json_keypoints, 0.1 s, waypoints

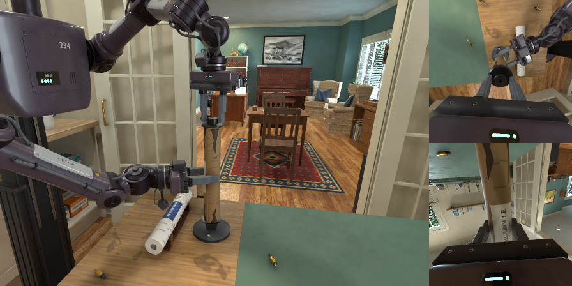R 614 56 188, 86 52 0, -52 86 1, 46. L 612 58 352, 0 0 -100, -100 3 0, 38. Base. Camera 842 -543 473, -34 90 -29, 94 35 1
{"right": {"points": [511.4, -6.1, 187.9, 631.4, 27.3, 187.5, 597.2, 84.2, 187.9]}, "left": {"points": [613.1, 57.5, 472.5, 583.4, 58.5, 352.6, 641.5, 56.7, 352.3]}, "base": [0.0, 0.0, 0.000]}

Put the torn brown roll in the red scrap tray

{"right": {"points": [511.5, -7.1, 188.2, 629.6, 29.8, 188.0, 598.0, 81.3, 188.1]}, "left": {"points": [612.9, 57.2, 472.5, 602.3, 57.7, 352.5, 622.4, 57.1, 352.4]}, "base": [0.3, -0.3, 0.001]}
